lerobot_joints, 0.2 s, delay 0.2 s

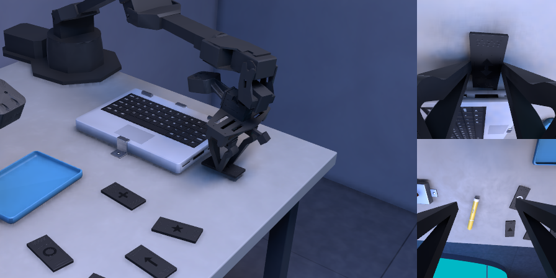R joints 43 14 80 -1 86 44, 376 -178 176, 1 -2 -100, 0 100 -2, 66. L joints 22 60 30 6 101 -166, 561 248 23, -23 -2 -97, -14 -99 5, 33. Camera 938 -631 634, -37 78 -51, 89 46 6
{"right_j1.pos": 43.4, "right_j2.pos": 14.5, "right_j3.pos": 80.2, "right_j4.pos": -1.4, "right_j5.pos": 85.8, "right_j6.pos": 43.6, "right_grip.pos": 100, "left_j1.pos": 21.8, "left_j2.pos": 60.3, "left_j3.pos": 30.4, "left_j4.pos": 5.8, "left_j5.pos": 101.2, "left_j6.pos": -166.0, "left_grip.pos": 50}

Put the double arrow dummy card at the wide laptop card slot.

{"right_j1.pos": 43.4, "right_j2.pos": 14.5, "right_j3.pos": 80.2, "right_j4.pos": -1.4, "right_j5.pos": 85.8, "right_j6.pos": 43.6, "right_grip.pos": 100, "left_j1.pos": 23.4, "left_j2.pos": 60.2, "left_j3.pos": 31.6, "left_j4.pos": 3.0, "left_j5.pos": 101.5, "left_j6.pos": -164.4, "left_grip.pos": 35}
